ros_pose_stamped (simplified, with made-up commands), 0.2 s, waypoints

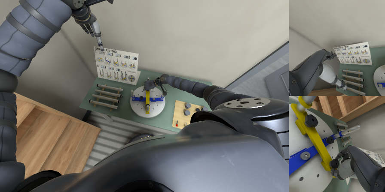R 533 -208 85, 37 -4 -93, 10 100 0, 21, tips 15 22 124, 16 71 126, 7 45 69, -10 40 63, -22 41 56. L 603 24 539, 0 0 -100, -100 0 0, 96, tips 15 12 123, 21 -106 124, 4 -106 125, -13 -107 122, -28 -104 102. Base. Head -20 62. Camera 111 -22 820, 44 -16 -88, -34 -94 0
right_pose: {position: {x: 0.5330, y: -0.2077, z: 0.0854}, orientation: {x: 0.047, y: 0.981, z: -0.009, w: 0.190}}
right_gripper: {position: 0.0212}
right_thumb: {thumb_x: 0.0154, thumb_y: 0.0217, thumb_z: 0.1241}
right_index: {index_x: 0.0159, index_y: 0.0712, index_z: 0.1255}
right_middle: {middle_x: 0.0068, middle_y: 0.0445, middle_z: 0.0694}
right_ring: {ring_x: -0.0095, ring_y: 0.0404, ring_z: 0.0630}
right_little: {little_x: -0.0217, little_y: 0.0405, little_z: 0.0559}
left_pose: {position: {x: 0.6030, y: 0.0244, z: 0.5394}, orientation: {x: 0.707, y: -0.707, z: 0.000, w: 0.000}}
left_gripper: {position: 0.0960}
left_thumb: {thumb_x: 0.0151, thumb_y: 0.0120, thumb_z: 0.1231}
left_index: {index_x: 0.0211, index_y: -0.1057, index_z: 0.1242}
left_middle: {middle_x: 0.0040, middle_y: -0.1062, middle_z: 0.1253}
left_ring: {ring_x: -0.0125, ring_y: -0.1069, ring_z: 0.1215}
left_little: {little_x: -0.0281, little_y: -0.1044, little_z: 0.1022}
base: {forward: 0.0000, left: 0.0000, turn_left: 0.000}
head: {pan: -0.348, tilt: 1.082}

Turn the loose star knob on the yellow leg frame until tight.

right_pose: {position: {x: 0.5329, y: -0.2079, z: 0.0854}, orientation: {x: 0.048, y: 0.981, z: -0.009, w: 0.190}}
right_gripper: {position: 0.0133}
right_thumb: {thumb_x: -0.0026, thumb_y: 0.0287, thumb_z: 0.1241}
right_index: {index_x: 0.0329, index_y: 0.0642, index_z: 0.1255}
right_middle: {middle_x: 0.0068, middle_y: 0.0445, middle_z: 0.0686}
right_ring: {ring_x: -0.0095, ring_y: 0.0404, ring_z: 0.0631}
right_little: {little_x: -0.0213, little_y: 0.0406, little_z: 0.0552}
left_pose: {position: {x: 0.6030, y: 0.0243, z: 0.5394}, orientation: {x: 0.707, y: -0.707, z: 0.000, w: 0.000}}
head: {pan: -0.345, tilt: 1.081}
